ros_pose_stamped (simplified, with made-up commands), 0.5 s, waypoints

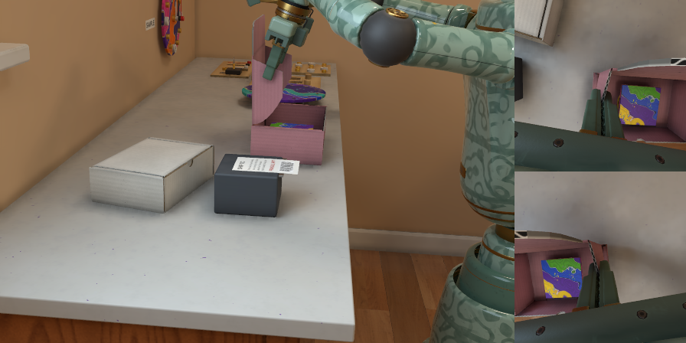R 600 -117 1043, 31 4 -95, 11 -99 -1, 2. L 604 112 1044, 31 -5 -95, -16 -99 0, 2. Base. Camera 490 1456 1285, 9 -94 -32, -99 -11 3
right_pose: {position: {x: 0.6003, y: -0.1171, z: 1.0431}, orientation: {x: -0.986, y: -0.052, z: -0.159, w: 0.012}}
right_gripper: {position: 0.0019}
left_pose: {position: {x: 0.6043, y: 0.1122, z: 1.0445}, orientation: {x: 0.984, y: -0.081, z: 0.157, w: 0.014}}
left_gripper: {position: 0.0019}
base: {forward: 0.0000, left: 0.0000, turn_left: 0.000}

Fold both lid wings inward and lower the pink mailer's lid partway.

right_pose: {position: {x: 0.5957, y: -0.1105, z: 1.0371}, orientation: {x: -0.969, y: 0.044, z: -0.243, w: -0.006}}
right_gripper: {position: 0.0000}
left_pose: {position: {x: 0.5989, y: 0.1057, z: 1.0376}, orientation: {x: 0.970, y: 0.015, z: 0.243, w: -0.006}}
left_gripper: {position: 0.0000}
base: {forward: -0.0001, left: 0.0003, turn_left: -0.001}
